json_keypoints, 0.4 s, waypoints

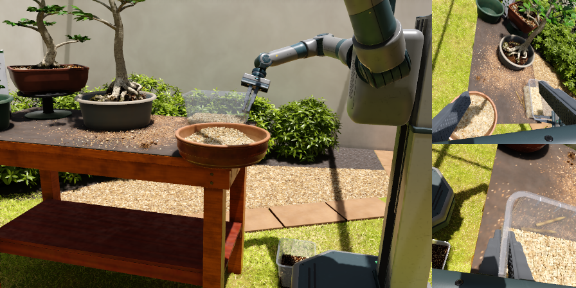R 540 -322 877, 20 57 -80, 97 0 23, 12. L 534 164 1465, 61 -29 -74, 10 -90 43, 128. Camera 276 1392 1203, 22 -94 -27, -97 -23 2
{"right": {"points": [516.1, -390.2, 973.4, 524.1, -322.3, 873.5, 555.0, -322.5, 881.0]}, "left": {"points": [460.7, 199.1, 1553.5, 540.9, 97.8, 1497.1, 526.6, 230.3, 1432.9]}}

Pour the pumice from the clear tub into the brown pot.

{"right": {"points": [512.9, -390.4, 995.6, 529.5, -322.9, 897.3, 548.8, -323.0, 902.5]}, "left": {"points": [460.6, 198.2, 1553.6, 540.8, 96.9, 1497.2, 526.4, 229.5, 1433.0]}}
